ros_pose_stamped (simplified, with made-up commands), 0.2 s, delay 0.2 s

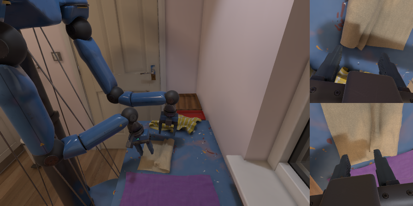R 390 -25 898, 27 -1 -96, 96 -6 27, 47. L 494 120 906, -12 1 -99, -99 6 12, 71. Base. Camera 494 -612 1504, -7 87 -48, 100 6 -5
right_pose: {position: {x: 0.3900, y: -0.0246, z: 0.8982}, orientation: {x: 0.721, y: 0.680, z: 0.094, w: 0.096}}
right_gripper: {position: 0.0465}
left_pose: {position: {x: 0.4941, y: 0.1197, z: 0.9061}, orientation: {x: 0.683, y: -0.728, z: -0.044, w: 0.040}}
left_gripper: {position: 0.0705}
base: {forward: 0.0000, left: 0.0000, turn_left: 0.000}

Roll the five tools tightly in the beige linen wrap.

right_pose: {position: {x: 0.3673, y: -0.0398, z: 0.9021}, orientation: {x: 0.724, y: 0.684, z: 0.061, w: 0.064}}
right_gripper: {position: 0.0414}
left_pose: {position: {x: 0.4940, y: 0.1196, z: 0.9061}, orientation: {x: 0.683, y: -0.728, z: -0.044, w: 0.040}}
